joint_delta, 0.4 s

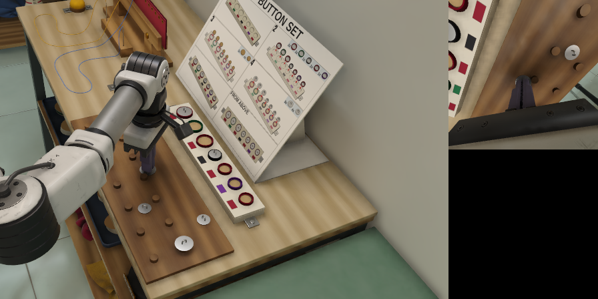R joints 46 98 -85 120 -81 89 -86, 646 107 27, 1 1 -100, -34 -94 -1, 2. Torso joints 551. Camera 716 -663 774, 8 74 -67, 100 -2 10

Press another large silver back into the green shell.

R499511516494518509508498
